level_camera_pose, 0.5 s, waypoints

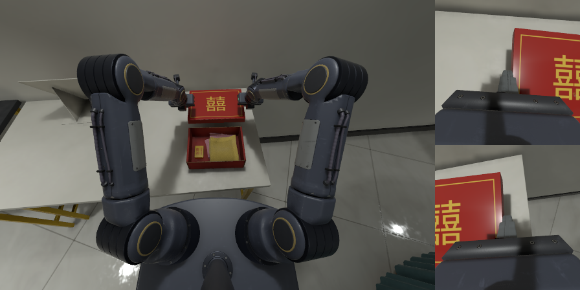R 142 648 617, -7 87 50, 100 5 6, 0. L -159 648 607, 4 86 50, 100 -5 1, 0. Base. Head 0 60. Camera 779, 0 87 50, 100 0 0
R536662404493587550600505506000 L460662402504586550600495501000 B500500500 E500500

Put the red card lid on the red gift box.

R534662404491586550600506506003 L461662402505586550600494500005 B489500500
